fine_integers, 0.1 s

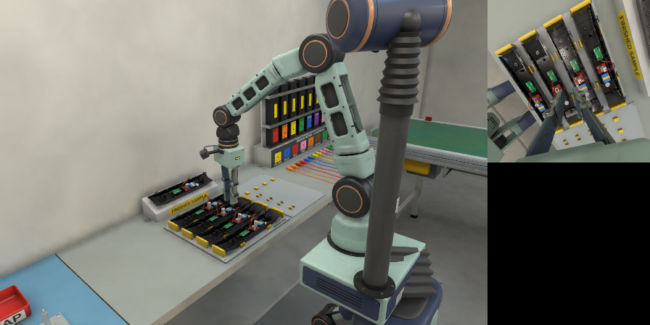R 456 44 900, 1 0 -100, 98 -19 1, 22. Base. Camera -306 800 1448, 63 -68 -37, -74 -67 -3
45583,4354,90017,24214,19939,134,2191,0,0,0

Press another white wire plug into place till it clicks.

43145,3887,89612,22749,21688,8,2191,6,-13,-1
